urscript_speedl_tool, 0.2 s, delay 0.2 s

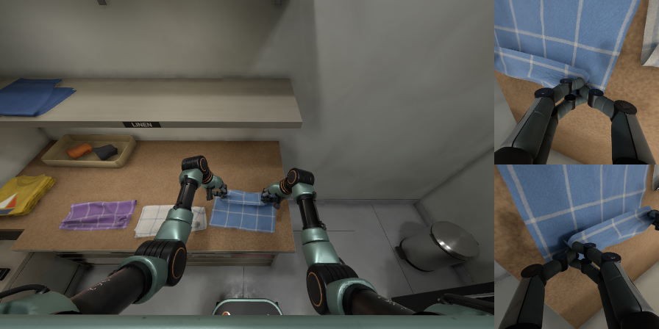R 85 733 414, -42 89 18, -86 -45 23, 0, tips 0 -10 144, 12 1 147, -12 -6 142. L -112 733 438, 31 95 7, -95 31 -1, 0, tips 0 13 142, 12 3 146, -12 11 140. Base. Head 0 50. Camera 1594, 0 77 64, 100 0 0

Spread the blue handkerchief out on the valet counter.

speedl(in_tool([0.048, -0.014, 0.018, -0.01, 0.07, 0.04]), a=5) # right
rq_move(255) # right
set_thumb([0.000, 0.000, 0.000]) # right
set_index([0.000, 0.000, 0.000]) # right
set_middle([0.000, 0.000, 0.000]) # right
speedl(in_tool([0.051, 0.016, 0.017, -0.04, 0.11, -0.03]), a=5) # left
rq_move(255) # left
set_thumb([0.000, 0.000, 0.000]) # left
set_index([0.000, 0.000, 0.000]) # left
set_middle([0.000, 0.000, 0.000]) # left
set_base([0.000, 0.000, 0.00])
set_head([0.00, 0.00])
